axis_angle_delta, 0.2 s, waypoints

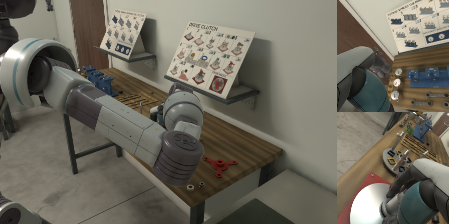R 467 -394 52, -1 3 -100, 49 87 2, 36, tips 21 26 153, 34 82 155, 9 82 154. L 692 430 541, 0 0 -100, -100 0 0, 119, tips 21 14 152, 30 -130 154, 6 -130 154. Base. Camera -588 -898 702, 83 36 -42, 40 -92 0

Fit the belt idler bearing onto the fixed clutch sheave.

right position: 0.1 0.0 0.2; rotation: 0.90 0.09 0.42 0.1; gripper: 2.3; thumb: 0.1 0.0 0.0; index: 0.0 0.1 0.0; middle: -0.1 0.0 0.0
left position: 0.0 0.0 0.0
base: 0.0 0.0 0.0
